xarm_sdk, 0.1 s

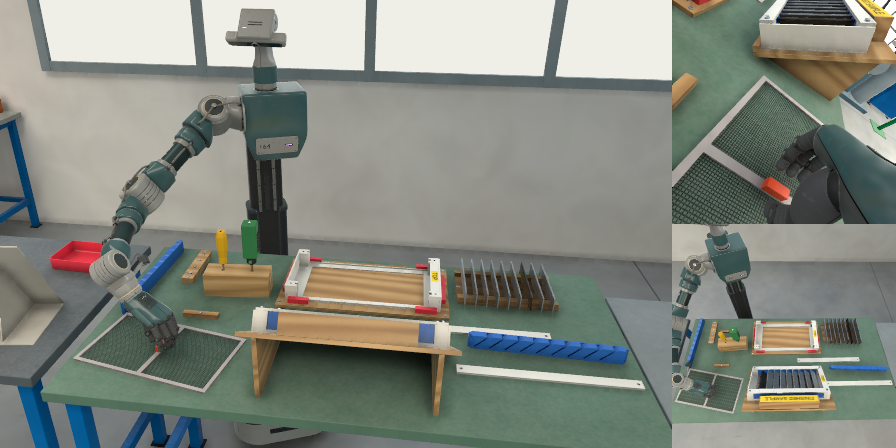R 605 -372 31, 0 0 -100, 55 84 0, 34, tips 15 22 125, 21 71 125, 4 72 125, -12 72 122, -28 74 109. Base. Camera 1862 -248 926, -87 23 -43, 25 97 0
arm.set_servo_cartesian([605.1, -372.5, 31.4, -180.0, 0.1, 146.8])
arm.set_gripper_position(304)
arm.move_thumb(15.0, 22.1, 124.6)
arm.move_index(20.8, 71.3, 125.2)
arm.move_middle(4.2, 71.7, 125.2)
arm.move_ring(-12.4, 72.3, 121.8)
arm.move_little(-27.6, 74.2, 109.5)
base.move(0.0, 0.0, 0.0)

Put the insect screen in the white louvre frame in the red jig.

arm.set_servo_cartesian([605.8, -373.2, 21.3, -179.9, 0.3, 146.7])
arm.set_gripper_position(307)
arm.move_thumb(15.2, 21.5, 124.8)
arm.move_index(21.1, 72.0, 125.4)
arm.move_middle(4.2, 71.8, 125.1)
arm.move_ring(-12.4, 71.8, 121.8)
arm.move_little(-27.6, 73.6, 109.5)
